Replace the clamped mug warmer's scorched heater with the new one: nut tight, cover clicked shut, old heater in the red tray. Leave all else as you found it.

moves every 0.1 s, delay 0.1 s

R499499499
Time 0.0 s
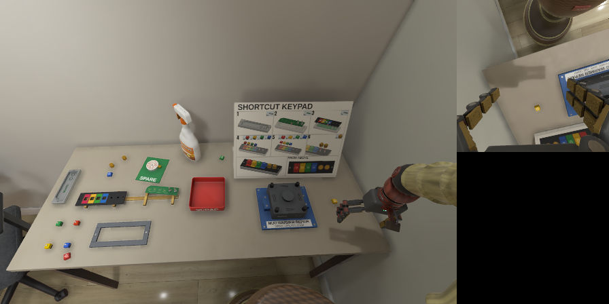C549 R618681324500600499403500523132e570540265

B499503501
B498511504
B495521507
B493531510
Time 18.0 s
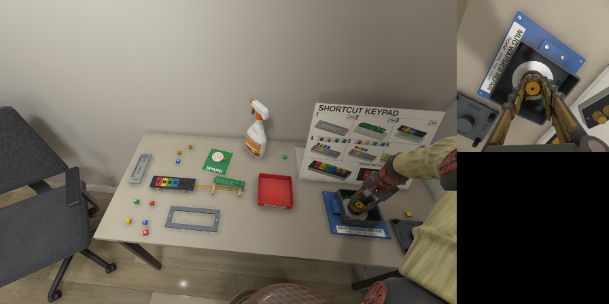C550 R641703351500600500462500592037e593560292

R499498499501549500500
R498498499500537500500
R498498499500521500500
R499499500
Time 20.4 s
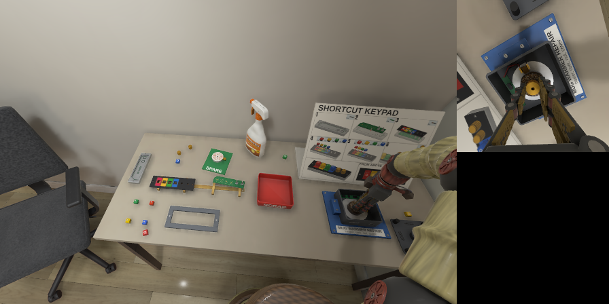C550 R641703351499600499457499409027e593560292

R498499499501439499500
R497499499501442499510
R497499499501451499509
R497499499501465500500
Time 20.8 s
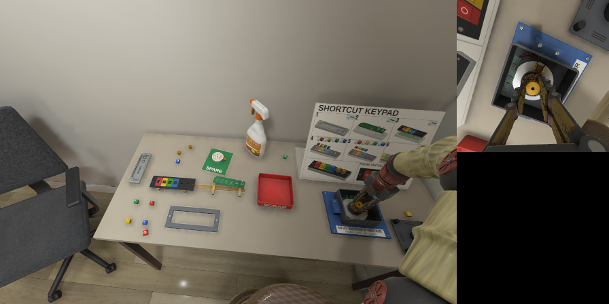C550 R641703351500600499541500409027e593560292

R498499499501495500500
R499498499501525500500
R499498499500546500500
R499498499500556500500
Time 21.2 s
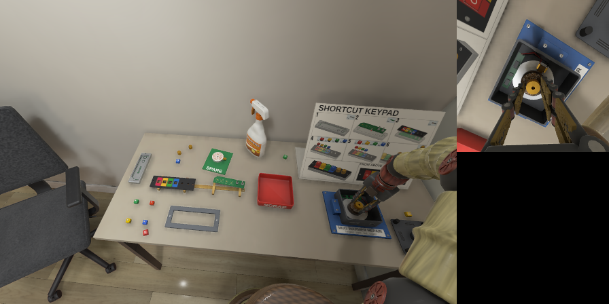C550 R641703351500600500536500407036e593560292

R499498500501559500500
R499498500501560500500
R499498499500560501500
R499498499500560501500
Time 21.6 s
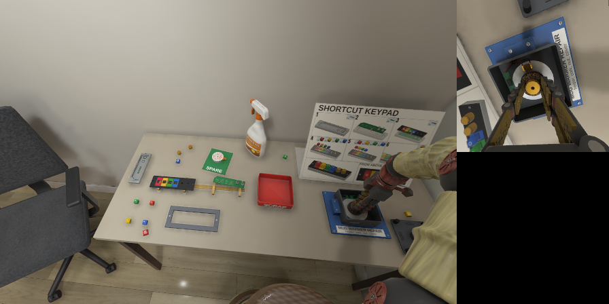C550 R641703351500600500461500408036e592560292

R499498499500560500500
R499498499500560500500
R499498499501560500500
R499498499501560501500
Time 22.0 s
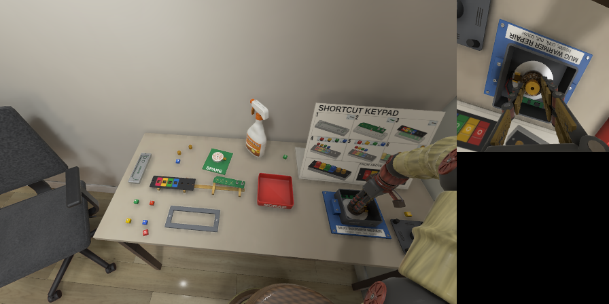C550 R641703351500600500401500483036e593560292

R499498499501560501500
R499499500500560501500
R499499499500560500500
R499498499500560500500
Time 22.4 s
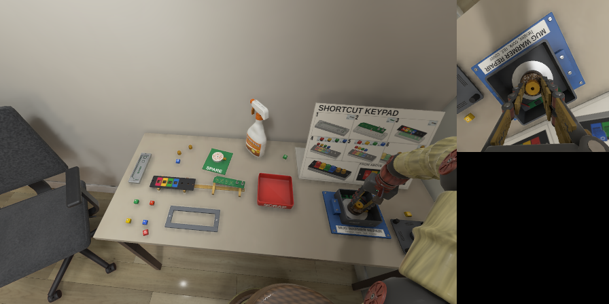C550 R641703351500600500418500558036e593560292

R499498499501560501500
R499498499501561501500
R499498499500561500500
R499498500500560500500
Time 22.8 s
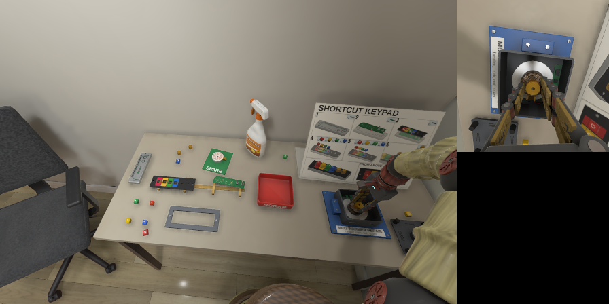C550 R641703351500600500494500600036e593560292

R498498500501560501500
R498498499501560501500
R499498499500560500500
R499498499500560500500
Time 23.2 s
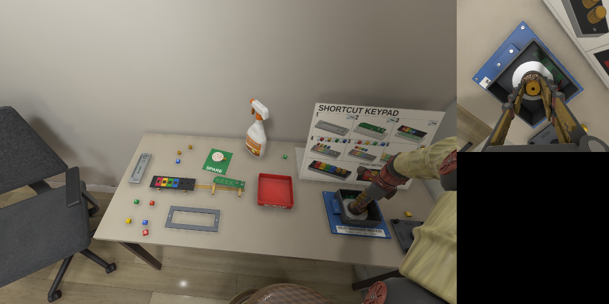C550 R641703351500600500581500558036e593560292

R499498499500560501500
R499498499501558501480
R499498500501549500500
R499498499500537500500
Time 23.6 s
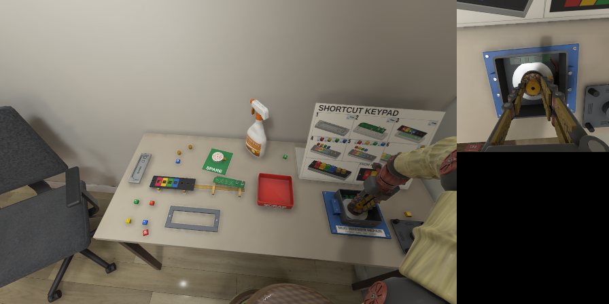C550 R641703351500600500597500476036e593560292

R499498499500520500500
R499499499500507500500
hold
hold
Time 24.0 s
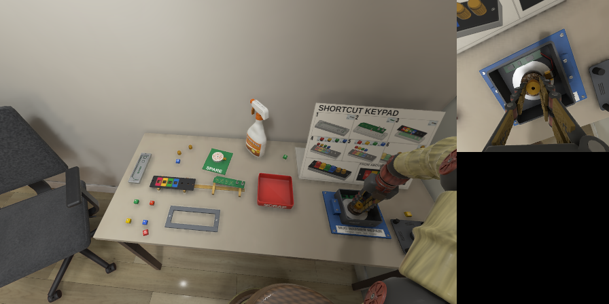C550 R641703351500600500588500452028e593560292

hold
hold
R499498499500484499500
R499498499500466499500
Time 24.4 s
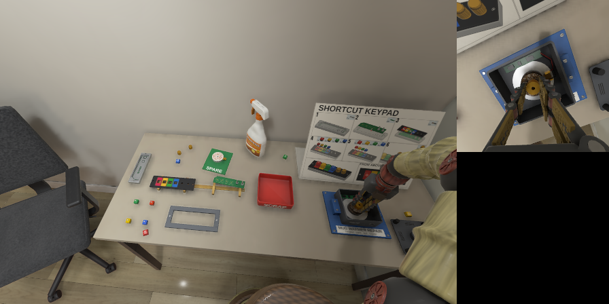C550 R641703351500600500589500454027e593560292

R499498499500453499500
R499498499500445499500
R499498499500440498500
R499498499500439498500
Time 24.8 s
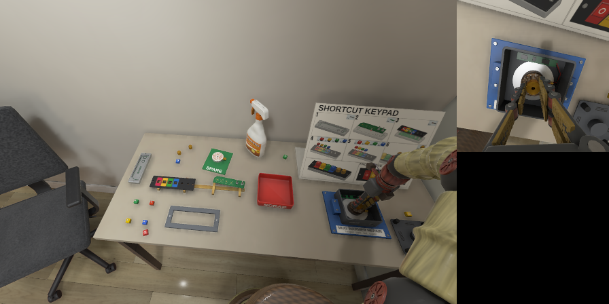C550 R641703351499600500599501514027e593560292

R499498499500440498500
R499498500500440498500
R499498500500440498500
R499498500501440498500
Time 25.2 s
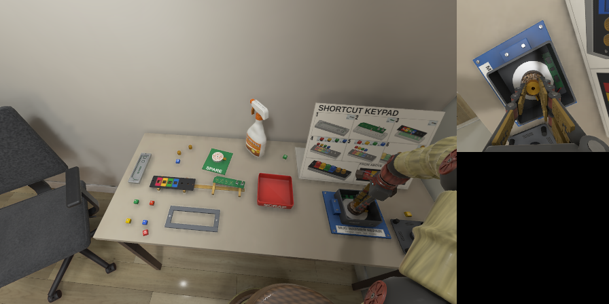C550 R641703351499600499540501591027e593560292

R499498500501440499500
R499498500501440499500
R499498500501440499500
R498498500501440499500
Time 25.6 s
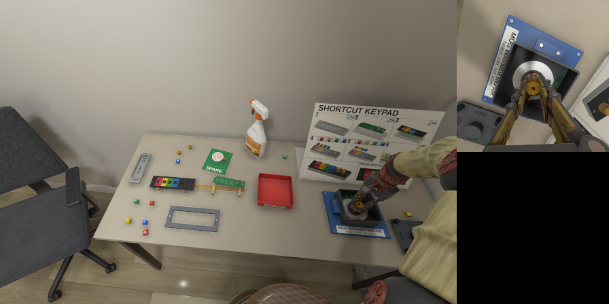C550 R641703351500600499454500589027e593560293

R498498500501440499500
R498498500500440499500
R498498500500440499500
R498498499500439499500
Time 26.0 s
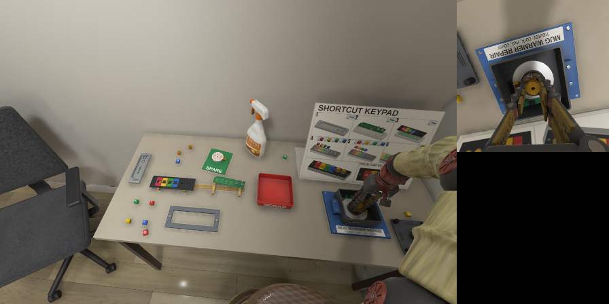C550 R641702351500600500402500520027e592560293

R498498499500439499500
R498498499500440499500
R498498499500440499500
R498498499500440499500
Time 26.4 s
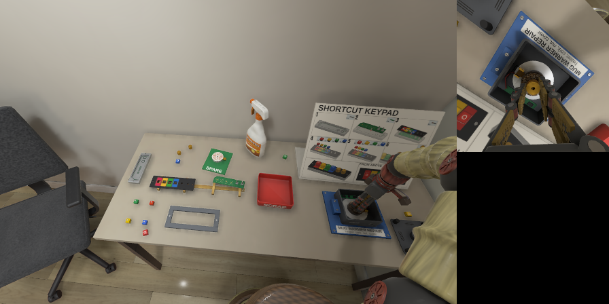C550 R641702351499600500416499445027e592560292

R498497499500440499500
R498497499500440499500
R498497499501440499500
R498496498501442499500
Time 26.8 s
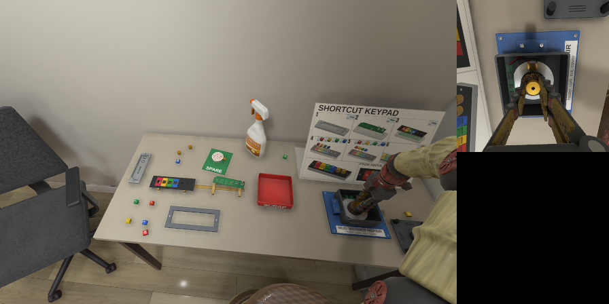C550 R641702351499600499502499400027e592560292

R498496498501451499500
R499496498501463499500
R499495499501479499500
hold
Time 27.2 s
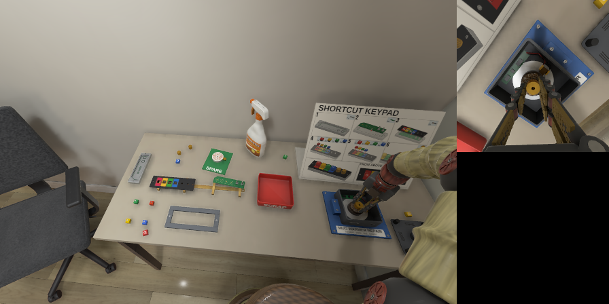C550 R641702350500600500562500421027e592559292

hold
hold
R499497499500500500510
R499498499500503500500
R499498499501515500500
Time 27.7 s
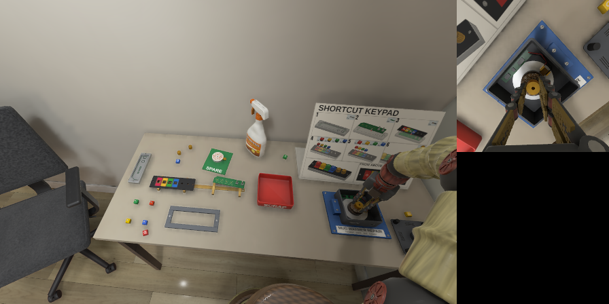C550 R641702350500600500564500423027e592559292

R499499499501529500500
R499499499500542500500
R499499498500552501500
R499498499501556500500
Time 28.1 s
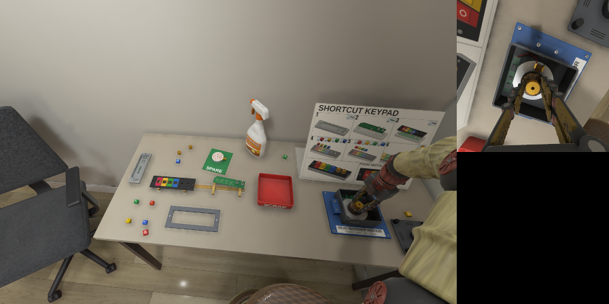C550 R641702351500600500530500405037e593560292

R499498499501557500500
R498498499500557501500
R498499499500557501500
R499499500500557500500
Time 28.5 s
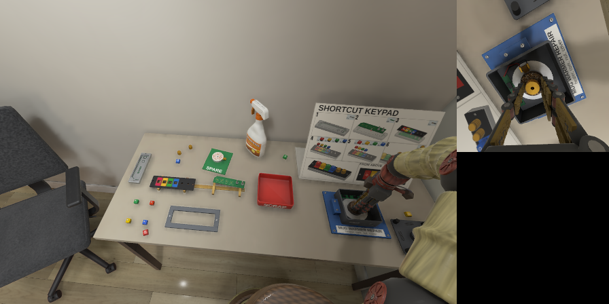C550 R641702351500600500440500420037e593559292

R499498499500557500500
R499498499501557500500
R499498499501557500500
R499498499500557501500
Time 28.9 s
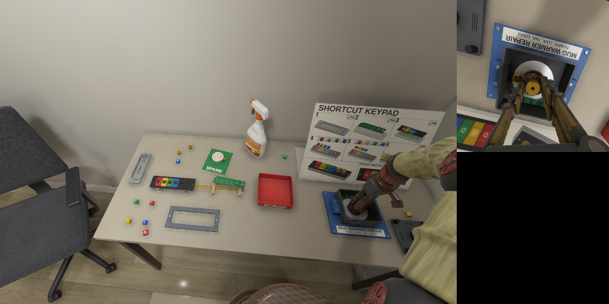C550 R641702351501600500400501492037e592559292

R499498499500557501500
R499499499500557501500
R499498499501557500500
R499498500501557500500
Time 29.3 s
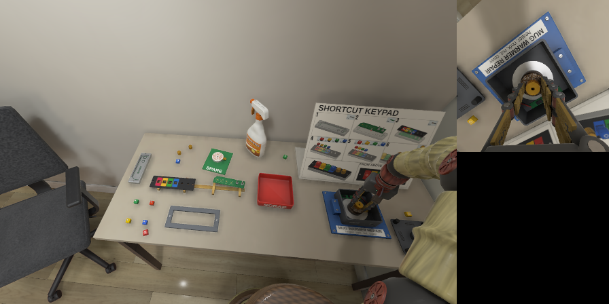C550 R641703350500600500428500570037e593560292

R498498499500557500500
R498498499500557501500
R499498500501555501479
R499498499501546500500
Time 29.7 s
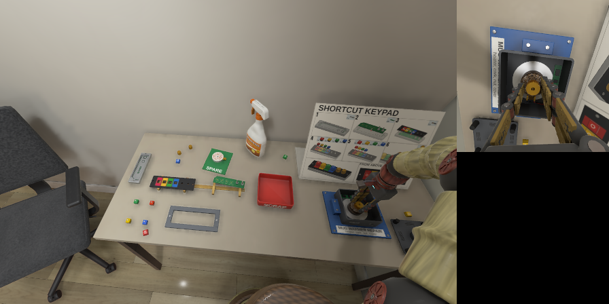C550 R641702351500600500494500600037e593560292

R499498499500531500500
R499498499500504500500
R499498500500478500500
R499498500500458499500
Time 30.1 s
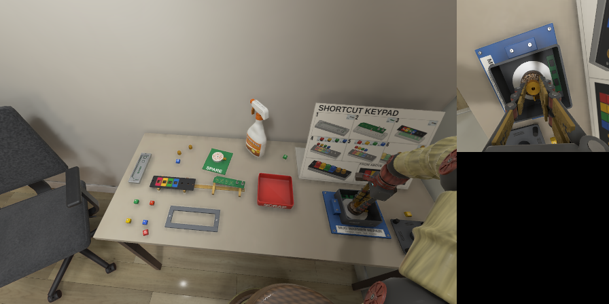C550 R641702351500600500536500593028e593560292

R499498500500447499500
R499498500500443499500
R499498500500443500500
R499498500500443499500
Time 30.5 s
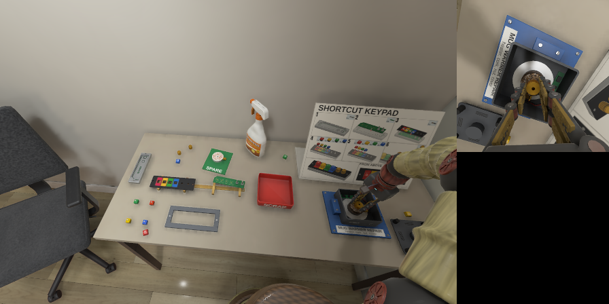C550 R641702351500600500466500594027e592560292

R499498500500442499500
R498498500500442499500
R498498500500443499500
R498498500500443499500
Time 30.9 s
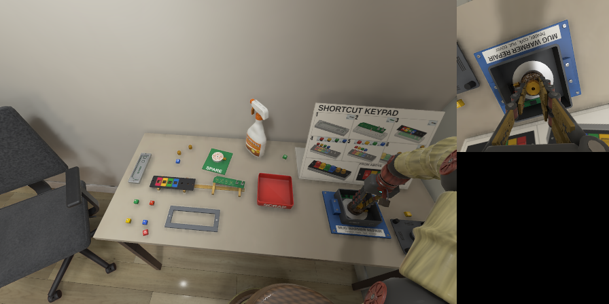C550 R641702351499600500407499537027e592560292

R498498500500442498500
R498498500500442498500
R498498499500443498500
R498498499500443498500
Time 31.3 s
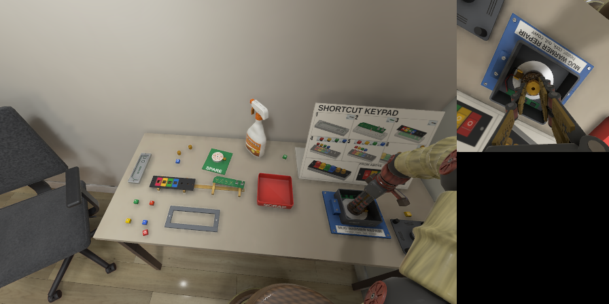C550 R641702351499600500416499446027e592560292

R498498499501442498500
R498497499501442499500
R498497499501443499500
R498497499501443499500
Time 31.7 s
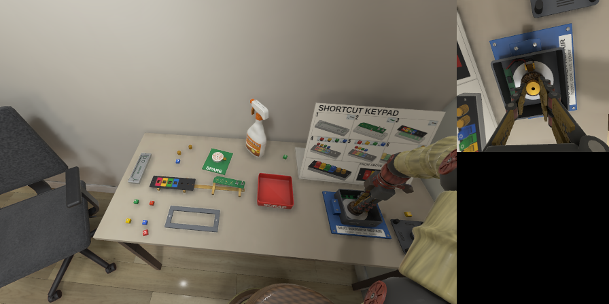C550 R641702351499600499475499403027e593560292

R498496499501444499500
R498496498501454499500
R498495498501466499500
R498495498501481500500
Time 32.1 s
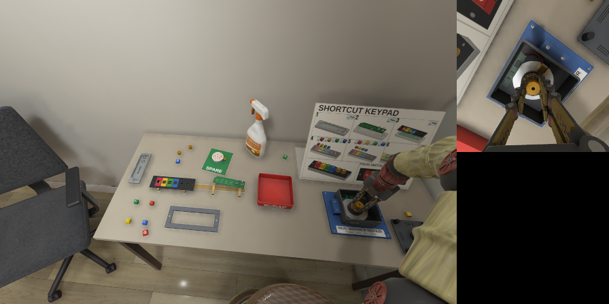C550 R641702350500600500555500416027e592559292

hold
hold
hold
R499497498500500500510
R499498498500503500500
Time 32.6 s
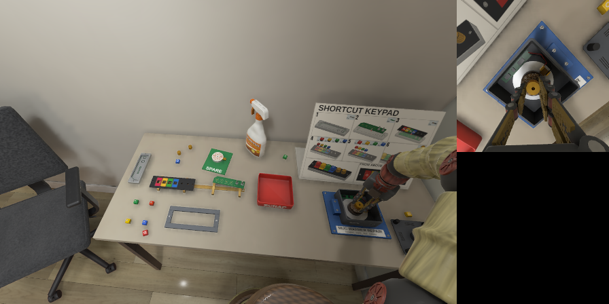C550 R640702350500600500564500423027e592559291

R499498498501515500500
R499498498500529500500
R499498499500543501500
R499499500501552501500
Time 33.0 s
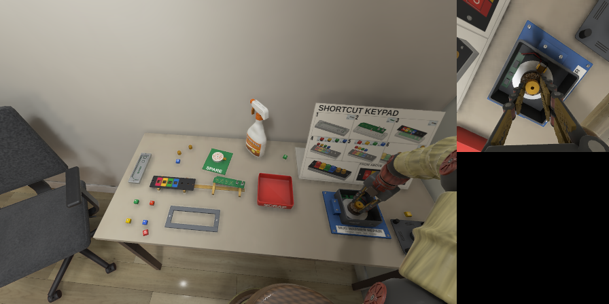C550 R641702350500600500539500408037e592559292

R499499500501556500500
R499498499500557500500
R498498499500557500500
R499498499500557501500
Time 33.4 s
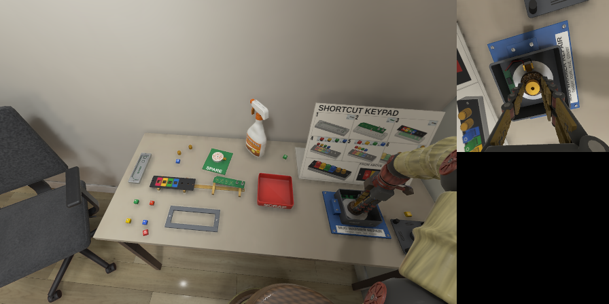C550 R641702351500600500468500405037e592559292

R499498499500557501500
R499498500500557500500
R499499500501557500500
R499499499501557500500
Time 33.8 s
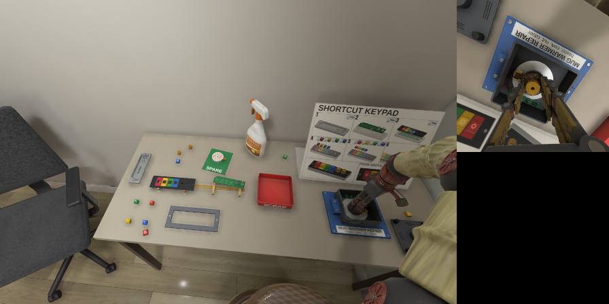C550 R641702351500600500404500471037e592560292

R499498499500557501500
R499498499500557501500
R499498499500557500500
R499498499500557500500
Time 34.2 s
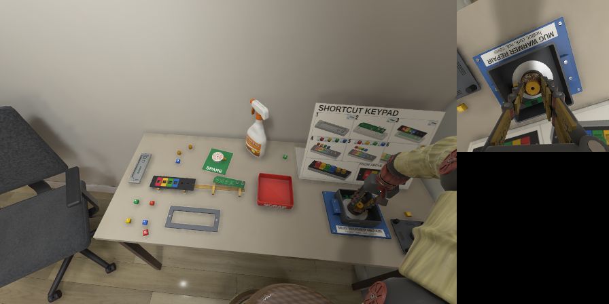C550 R641702351500600500415500553037e593560292

R498498499501557500500
R498498499501558500500
R499498499501557501500
R499498500500555501479
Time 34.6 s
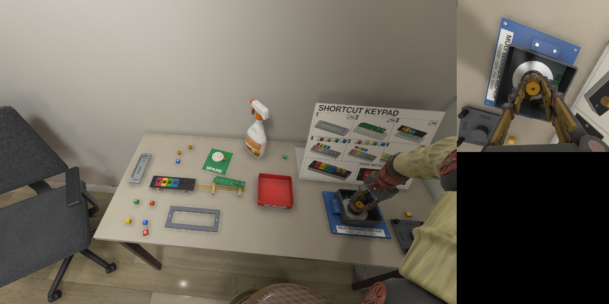C550 R641702351500600500484500599037e592559292

R499498499500546501500
R499498499500531500500
R499498499500504499500
R499498499500478499500
